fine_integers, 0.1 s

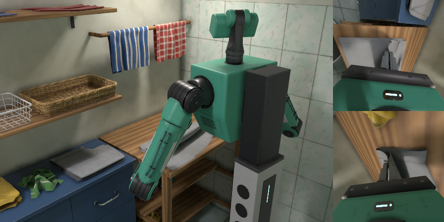R 471 -291 83, 65 10 -76, -76 0 -65, 5. L 359 135 106, 59 9 -80, 80 2 60, 2. Base. Camera -807 1035 894, 73 -57 -38, -62 -78 0
47140,-29143,8279,-18100,17456,-5677,465,35878,13531,10617,18397,19241,7000,247,0,0,0

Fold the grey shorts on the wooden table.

45899,-29304,6982,-18032,17369,-5824,370,34015,13555,8538,18167,19026,7279,226,-1,-10,2
